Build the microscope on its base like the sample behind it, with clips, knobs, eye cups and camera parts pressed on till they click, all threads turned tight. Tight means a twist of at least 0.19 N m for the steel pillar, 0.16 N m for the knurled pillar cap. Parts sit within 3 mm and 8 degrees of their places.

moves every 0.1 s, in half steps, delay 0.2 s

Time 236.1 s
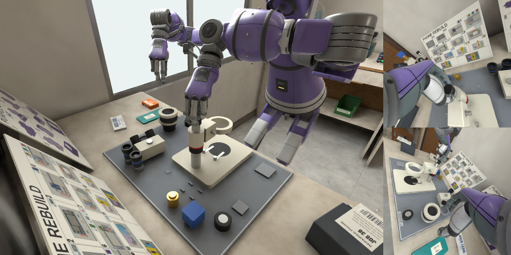C533 R470571452500600501490501401054t515513625i523582625m506581625r490540566e493552539 L501574374501600500554499584024t516473624i523433625m506433625r490460562e582522361

L500500500502608501500r500500497
L498500499500606500500e545534473
L498500499502602501500t498480494m500508497r500499498
L497500501502596501500
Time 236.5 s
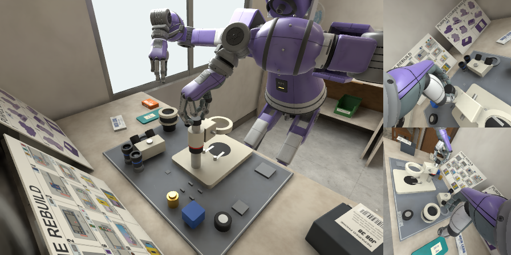C533 R470571451500600501490501401054t515513625i523582625m506581625r490540566e493551540 L501574374501600500598499519024t519472624i523433625m505434625r490460558e595530352

L497500501499598502500t492482494m501506498r500499499
L499500497500484500500
Lt487483494i500506498r500499499
L500500494
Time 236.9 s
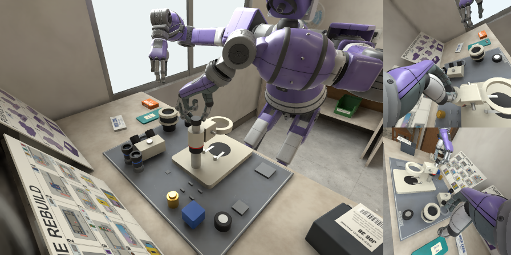C533 R470572452500600501490501401054t515513625i523582625m506581625r490540566e493551540 L501574375502600500597498474022t521472624i523436625m506434625r490459557e595535351

hold
Li499503499m500510496r499499499
L499502497500500500500t494483495m500509497
hold
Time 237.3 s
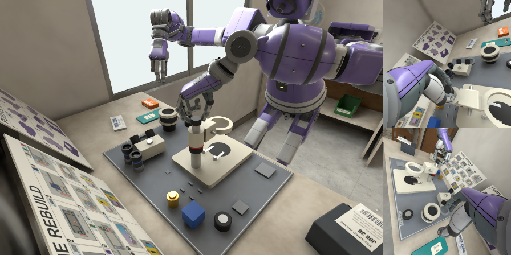C533 R470572452500600501490501401054t515513625i523582625m506581625r490540566e493551540 L501574375501600501600499490023t516472624i524437624m506432625r490458556e596533351

hold
hold
L500500500500500500500
hold
hold
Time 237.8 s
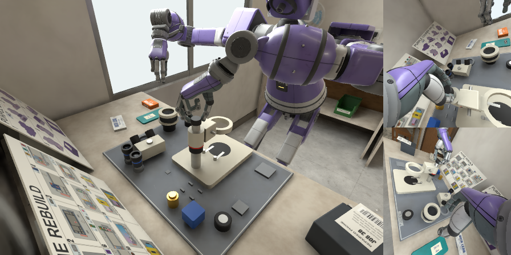C533 R470572452500600501490501401054t515513625i523582625m506581625r490540566e493551540 L501574375500600502599500490023t515472624i523437624m506432625r489457555e596533351

hold
L500500500500500500500
Lt495483495i500501500
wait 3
Lt497491497m500506498
Lt500499500i500500499m500501500
Lt500501500i500499500m500499500
Lt500501500i500498500m500498500
Lt499501500i500497501m500498500
Lt499502500i500496501m500497500
Lt499506500i500494501m500497500r500501503
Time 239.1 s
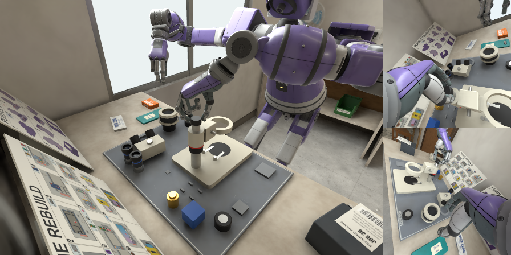C533 R470572452500600501490501401054t515513625i523582625m506581625r490540566e493551540 L501573376500600502599500490027t515475624i523435624m506430625r489457555e596533351

Lt500505500i500494501m500498500r501502506
Lt501503500r501503507
Lr500501506
Li500499500r500500504
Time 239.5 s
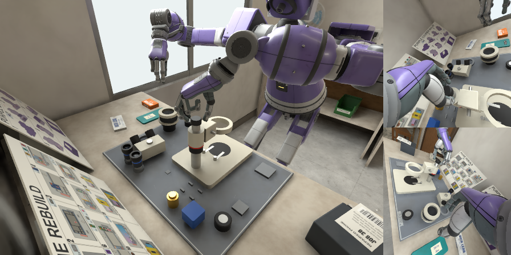C533 R470572452500600501490501401054t515513625i523582625m506581625r490540566e493551540 L501574376500600502599500490037t514479624i523429626m506427625r490459561e596533351

Lr500500503
L499500497496490499500
L499500491494470500500i500499500
L500502489496466500500
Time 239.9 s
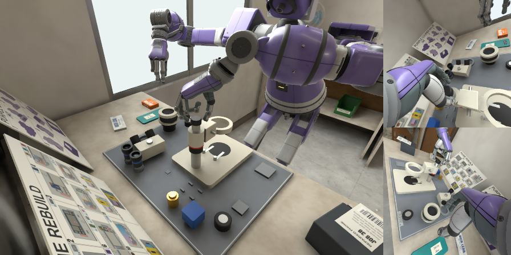C533 R470572451500600501490501401054t515513625i523582625m506581625r490540566e493551540 L501574375501600501600499493037t515480624i523428626m506427625r490460566e596533351

L500502489497482501500
L499502491500494500500
L500502496
hold
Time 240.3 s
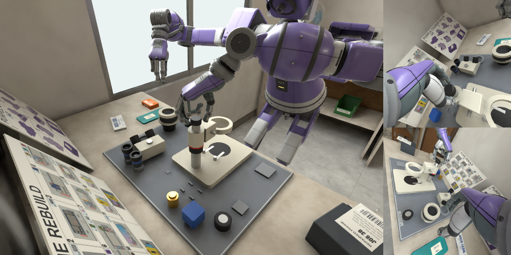C533 R470572452500600501490501401054t515513625i523582625m506581625r490540566e493551540 L501574373500600499600500509038t515480624i523427626m506427625r490460566e596531351

Lt500497500i500503500m500503500
Lt500495500i500506500m500505500
Lt500495500m500505500
Lt500495500i500506500m500505500
Lt500500499i500501500m500505500
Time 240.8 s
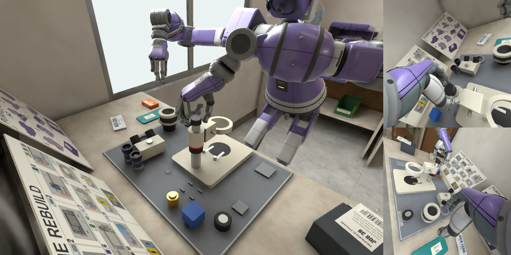C533 R470572452500600501490501401054t515513625i523582625m506581625r490540566e493551540 L501574373500600499600500509030t515476624i523431626m506431625r490460566e596532351

Lt500501500m500505500
Lm500505500
Lt501493499i500506499m500503499
Lt502477493i499514496m499510495r500499498
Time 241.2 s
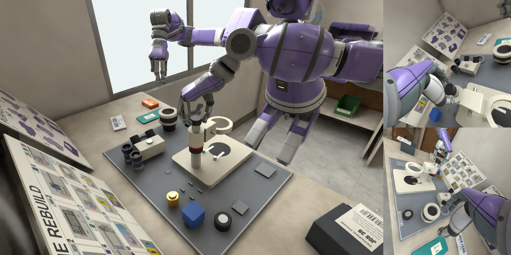C533 R470572452500600501490501401054t515513625i523582625m506581625r490540566e493551540 L501574373500600499600500509026t515476624i524433626m506436626r490460566e596532351

Lt503470490i498517495m499514493r500500497
Lt504467487i497518493m499515492r500500497
Lr500500497
Lt504467487i497520493m500515493r500500497
Lr500500497
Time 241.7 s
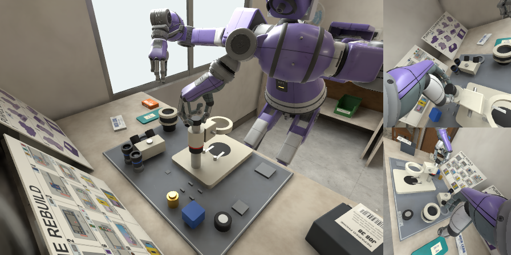C533 R470572452500600501490501401054t515513625i523582625m506581625r490540566e493551540 L501574373501600500600500509022t515473624i524434625m505438624r490460562e596532351

Lr500499497
hold
L500500500500508500500r500499497
L500500500500516500500
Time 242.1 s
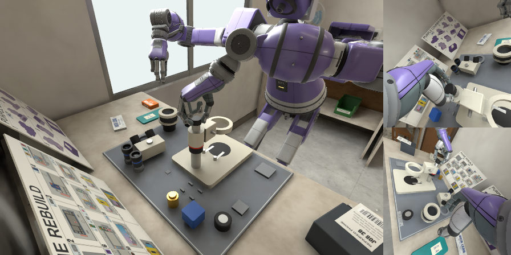C533 R470572451500600501490501401054t515513625i523582625m506581625r490540566e493551540 L501574373501600500600500509022t515473624i524434625m506438625r490459558e596532351

L502498501500520500500t505463484i497522492m499517492r500499498
L501498503500520500500t504459481i496525491m499519491
L501500503500520500500t504456477i496527489m499521489r500499499
L501500503500520500500
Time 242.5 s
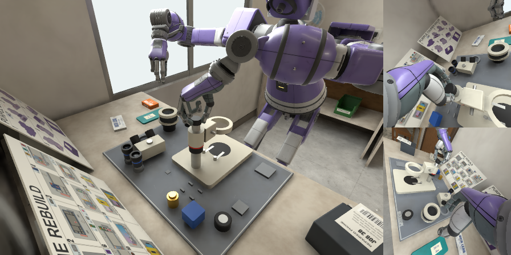C533 R470572451500600501490501401054t515513625i523582625m506581625r490540566e493551540 L501574372500600499600499496022t518473624i524433626m507439625r490458556e597533351

L501500503500514500500t502456477i495528489m500518490
L499498502500510500500i491528488m504510494
L499498502500508500500e497496501
L497498501500508500500t502458478i500532486m504512494e502492501
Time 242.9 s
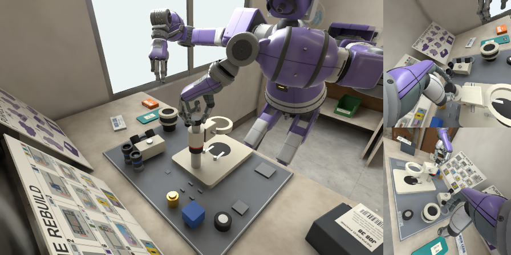C533 R470572451500600501490501401054t515513625i523582625m506581625r490540566e493551540 L501574373501600499599499485018t518471623i520431626m501444622r490457555e596535351

L499498504500506500500t500459479e497498501
L499496504499508502500
L499496504501512503500t498459478
L499496504502516501500t497458478m503511495
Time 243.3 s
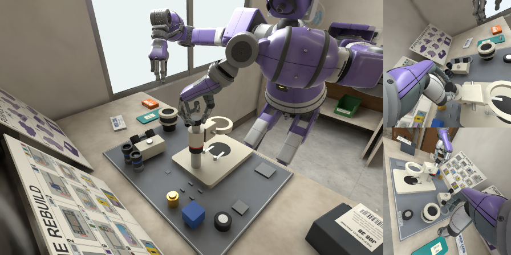C533 R470572451500600501490501401054t515513625i523582625m506581625r490540566e493551540 L501574372501600499598499480018t520471623i522432626m503445622r490457555e596534351

L500496506500516500500
L499496508502512501500t499460479m502509496
L504496512502508501500t513465481i497531488m499514493
L506496511500508500500t514469483
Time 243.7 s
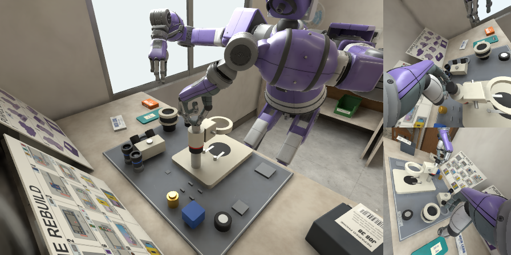C533 R469572451500600501490501401054t515513625i523582625m506581625r490540566e493551540 L500575371500600499596500471001t506457619i523434626m506449621r490457555e595536351

L506496511500508500500i497530488
L506496511501508498500t514468482i498532488m499516492
Lt514467481i496532487m499516491
Lt514467481i493532487m499518490
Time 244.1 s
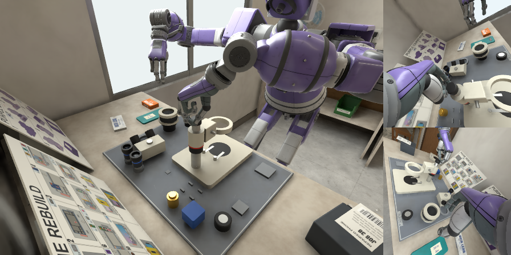C533 R469572451500600501490501401054t515513625i523582625m506581625r490540566e493551540 L500574371500600499594500467000t506456619i526435627m506448623r490457555e595536351

L506498502500500500500i493532486m498519489
Lt514466480
Li493532486m498520488
L507498503m498521488
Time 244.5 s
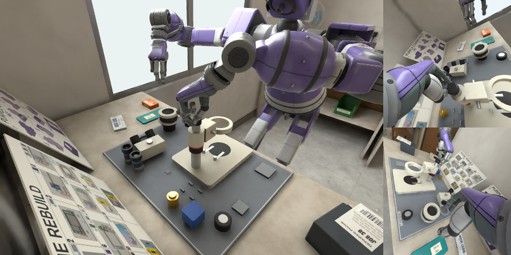C533 R470572452500600501490501401054t515513625i523582625m506581625r490540566e493551540 L499574371499600499594500467000t506455620i525438627m507447624r490457555e594537351

hold
L510498502t512472483i493527487m498522487r500500501
L506498500t509488495i495518493m499514492r500501504
L505494498t507508504i498506497m500503497r500501505
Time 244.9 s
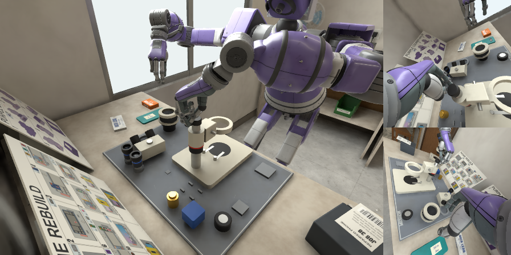C533 R469572452500600501489501401054t515513625i523582625m506581625r490540566e493551540 L498574372499600499594500467000t509448617i525442626m506444626r490457555e594537352

L501488496t506516507i499500499m501499499r500503507
L501478498t506516506m501499499r500502507
L504472500501500498500t507517506
L507474503503500499500t506518504i499497500m500496500
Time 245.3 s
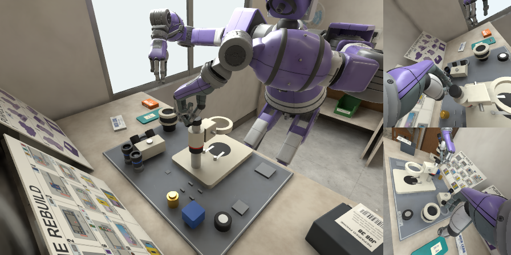C533 R470572451500600501490501401054t515513625i523582625m506581625r490540566e493551540 L498572371500600499594500467000t511457622i524441626m506442626r490460563e592536352

L514480508t504514501i500494500m500493500
L517486511t499503499i500496500m500496500
L515492512t498502499i500493500m500493500
L509496510t498506499i500489500m500489500
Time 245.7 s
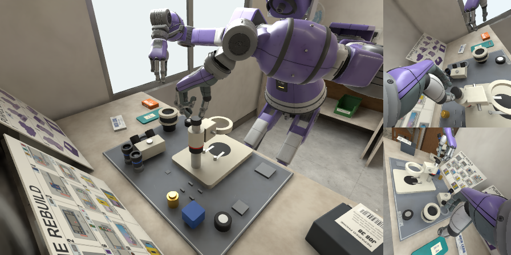C533 R470572451500600501490501401054t515513625i523582625m506581625r490540566e493551540 L500568373500600500594500467022t517474625i523437625m506437625r490460566e594534352

Lt499509500i500488500m500488500
hold
Lm500497500
hold
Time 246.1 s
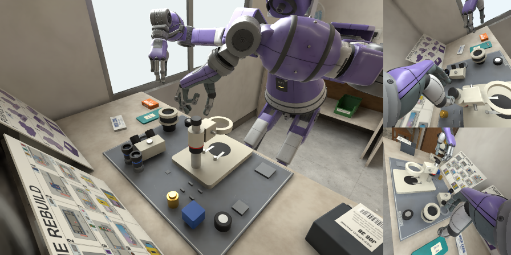C533 R470572452500600501490501401054t515513625i523582625m506581625r490540566e493551540 L501567374500600500594500467041t515481625i523425625m506425625r490460566e595534352

L500506500i500501500
L500520500i500501500
L498530499
L498532499500498500500
L500526500e505504498
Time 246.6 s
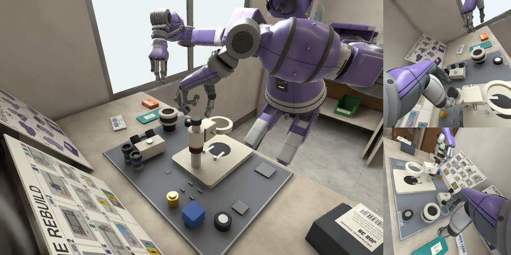C533 R470572452500600501490501401054t515513625i523582625m506581625r490540566e493551540 L501570374500600500594500467043t515482625i523425625m506424625r490460566e595536351

hold
hold
hold
Lt500494500i500505500m500505500
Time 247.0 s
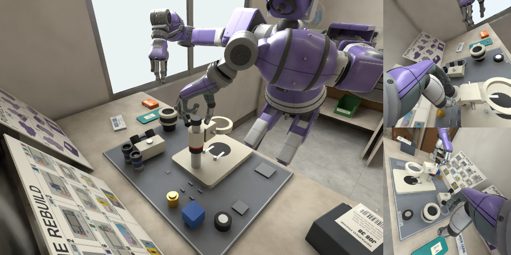C533 R470572452500600501490501401054t515513625i523582625m506581625r490540566e493551540 L501574374500600500595500467043t515482625i523425625m506424625r490460566e595536351

hold
Lt500495500i500505500m500505500
Lt500495500i500505500m500505500
Lt500495500i500505500m500505500
Lt500495500i500505500m500505500
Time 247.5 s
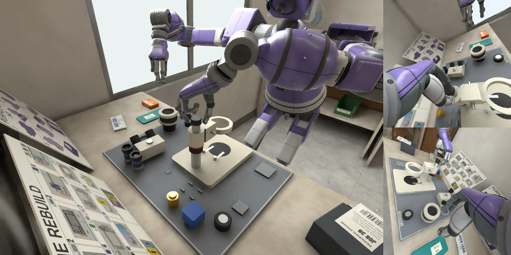C533 R470572452500600501490501401054t515513625i523582625m506581625r490540566e493551540 L501574374500600500595500467031t515476625i523430625m506430625r490460566e595536351

Lt501493498i500504499m500504498
Lt502475491i498512496m500512495r500499498
L500502500t505459481i497520493m499520491r500500497
Lt506455476i497523491m499522489r500500497
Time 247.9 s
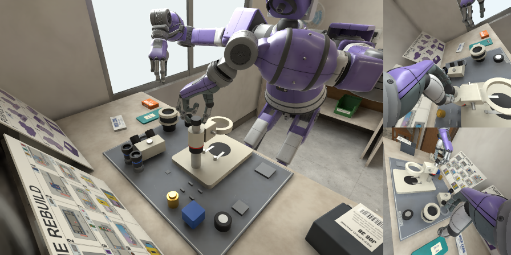C533 R470572452500600501490501401054t515513625i523582625m506581625r490540566e493551540 L501574374500600500595500467025t515473624i524433625m506432625r490460565e595536351

Li497524491m499523489r500500497
Lt505456477r500500497
Lm499523489r500500497
Lr500499497
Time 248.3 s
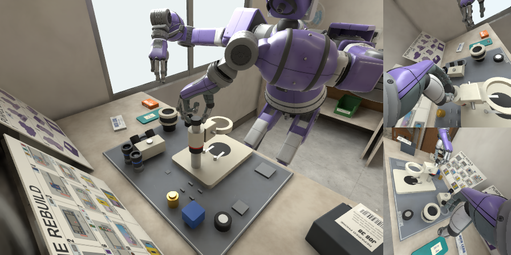C533 R470572451500600501490501401054t515513625i523582625m506581625r490540566e493551540 L501574374500600500595500467022t516471624i525434625m505433625r490460561e596536351

hold
Lt505456476i496524490m503521490r500499498
hold
L498500499500504500500r500499498
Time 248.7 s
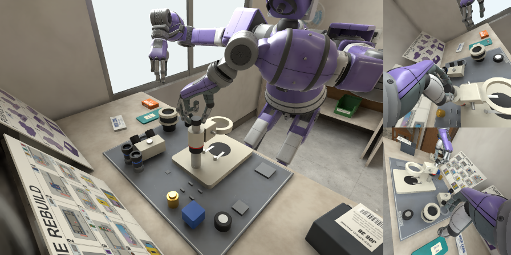C533 R470572452500600501490501401054t515513625i523582625m506581625r490540566e493551540 L501574374500600500595500467021t516471624i525435625m503435625r490459558e595536351

L499500502500510500500
L499500504500516500500
L500500504500518500500
L500500504503516499500
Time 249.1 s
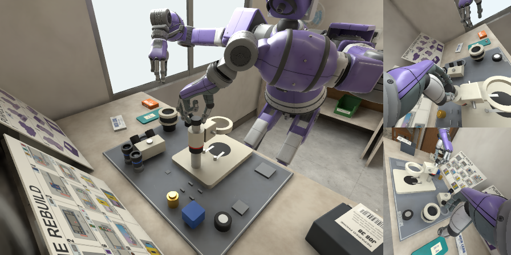C533 R470572451500600501490501401054t515513625i523582625m506581625r490540566e493551540 L501574373500600500592500462022t519471624i527435625m505435625r490458556e595537351

L500500504503512499500t500456476r500499500
L500500504500508500500
L502500507500508500500
L500500500500498500500
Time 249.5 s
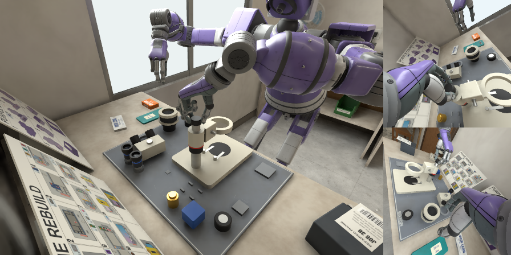C533 R470572451500600501490501401054t515513625i523582625m506581625r490540566e493551540 L501574373500600500589500455021t520471624i527434625m505435625r490457556e594538352

hold
Lt498456476
hold
hold
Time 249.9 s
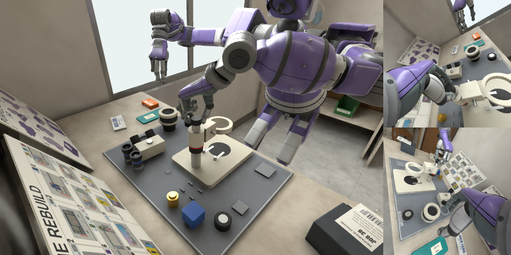C533 R470572452500600501490501401054t515513625i523582625m506581625r490540566e493551540 L501574373500600500590500456022t519471624i527434625m505435625r490457556e594538351

R510512497500494500500t500498500i500501500m500502500 Lt497473490i496514495m500512495
R522528494500488500500 Lt500497500i500501500m500501500
R535548488500482500500 Lt500501500i500499500m500499500
R547564484500474500500 L500500500t500501500i500499500m500498500
R554572483500470500500 Lt500501500i500498500m500498500
